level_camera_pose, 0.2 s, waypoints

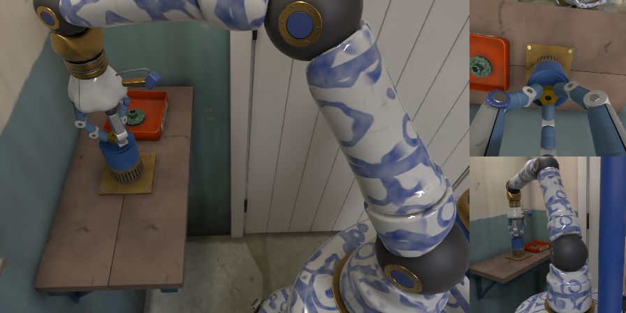R -219 507 458, 1 100 0, -39 0 -92, 17, tips 0 -16 146, 15 8 146, -14 9 146. Base. Camera 632, 0 78 62, 100 -1 0
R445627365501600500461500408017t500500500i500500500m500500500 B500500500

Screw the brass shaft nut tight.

R445626365500600500404500474002t500520489i475487484m522485485 B501499500
